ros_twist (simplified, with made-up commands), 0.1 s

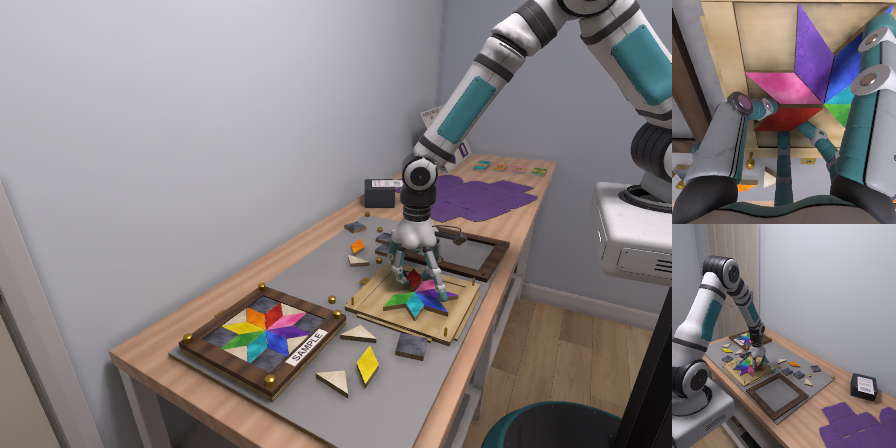R 508 161 41, 0 0 -100, 85 52 0, 35, tips 0 -25 147, 107 -35 134, 16 22 147, -14 19 146, -108 -36 133. Base. Camera 296 937 520, 43 -81 -40, -89 -46 -3

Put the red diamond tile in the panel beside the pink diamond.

twist: {linear: {x: 0.003, y: -0.001, z: -0.017}, angular: {x: 0.00, y: 0.00, z: 0.00}}
gripper: {position: 0.033}
thumb: {thumb_x: 0.000, thumb_y: 0.000, thumb_z: 0.000}
index: {index_x: 0.000, index_y: 0.000, index_z: 0.000}
middle: {middle_x: 0.000, middle_y: 0.000, middle_z: 0.000}
ring: {ring_x: 0.000, ring_y: 0.000, ring_z: 0.000}
little: {little_x: 0.000, little_y: 0.000, little_z: 0.000}
cmd_vel: {linear: {x: 0.000, y: 0.000}, angular: {z: 0.00}}
